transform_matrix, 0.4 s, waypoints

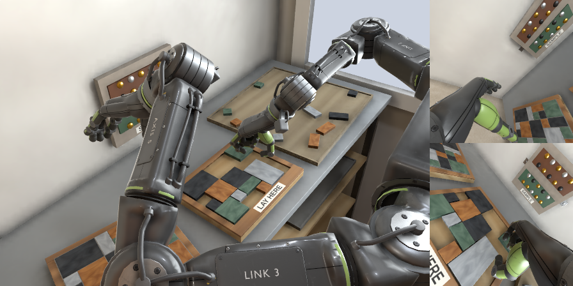R 444 -71 50, -3 -1 -100, 95 32 -3, 22, tips 17 21 107, 17 72 107, 6 43 74, -10 40 66, -22 39 59. L 513 260 274, 14 30 -94, -99 0 -15, 96, tips 15 12 123, 21 -106 124, 4 -106 125, -13 -107 122, -28 -104 102. Base. Camera 45 570 701, 50 -60 -63, -80 -60 -5
right matrix: -0.320 0.947 -0.029 0.444 0.947 0.320 -0.006 -0.071 0.004 -0.029 -1.000 0.050; gripper: 0.022; thumb: 0.017 0.021 0.107; index: 0.017 0.072 0.107; middle: 0.006 0.043 0.074; ring: -0.010 0.040 0.066; little: -0.022 0.039 0.059
left matrix: 0.046 -0.989 0.141 0.513 -0.954 -0.002 0.298 0.260 -0.295 -0.149 -0.944 0.274; gripper: 0.096; thumb: 0.015 0.012 0.123; index: 0.021 -0.106 0.124; middle: 0.004 -0.106 0.125; ring: -0.013 -0.107 0.122; little: -0.028 -0.104 0.102
base: 0.000 0.000 0.000

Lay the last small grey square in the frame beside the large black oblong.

right matrix: -0.547 0.837 0.024 0.449 0.837 0.547 0.017 -0.199 0.001 0.030 -1.000 0.039; index: 0.016 0.073 0.108; middle: 0.007 0.044 0.074; little: -0.022 0.040 0.059
left matrix: 0.047 -0.989 0.142 0.513 -0.954 -0.002 0.299 0.259 -0.295 -0.149 -0.944 0.275
